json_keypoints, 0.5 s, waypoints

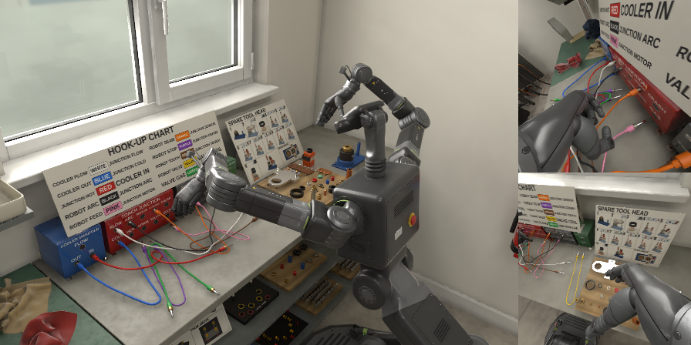R 396 -281 331, -27 55 -79, 94 -3 -34, 96, tips 15 -12 123, 21 106 124, 4 106 125, -13 107 122, -28 104 102. L 611 319 102, 23 0 -97, 1 -100 0, 9, tips 18 -30 106, 18 -65 107, 6 -43 74, -10 -41 66, -22 -39 60. Base. Camera -429 1182 974, 56 -69 -47, -77 -64 2
{"right": {"points": [428.3, -347.4, 426.0, 341.3, -279.6, 351.2, 450.2, -282.9, 311.5], "thumb": [15.0, -12.0, 123.1], "index": [21.1, 105.6, 124.2], "middle": [4.0, 106.3, 125.3], "ring": [-12.5, 106.7, 121.6], "little": [-28.1, 104.4, 102.2]}, "left": {"points": [584.0, 319.2, 218.6, 611.2, 304.9, 101.8, 611.0, 333.7, 101.7], "thumb": [17.6, -30.2, 106.1], "index": [17.6, -64.6, 107.3], "middle": [6.1, -43.5, 73.9], "ring": [-10.1, -40.5, 65.8], "little": [-21.6, -38.9, 59.7]}, "base": [0.0, 0.0, 0.000]}

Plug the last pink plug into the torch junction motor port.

{"right": {"points": [428.3, -347.8, 425.9, 341.3, -279.9, 351.2, 450.3, -283.1, 311.5], "thumb": [14.9, -12.0, 123.1]}, "left": {"points": [602.9, 317.1, 150.9, 630.2, 303.4, 33.9, 629.4, 332.4, 33.9], "thumb": [17.6, -29.8, 106.0], "index": [17.3, -64.1, 107.2], "middle": [6.0, -43.7, 74.2], "ring": [-10.2, -40.6, 65.7], "little": [-21.3, -38.8, 59.7]}, "base": [0.1, 0.0, 0.000]}
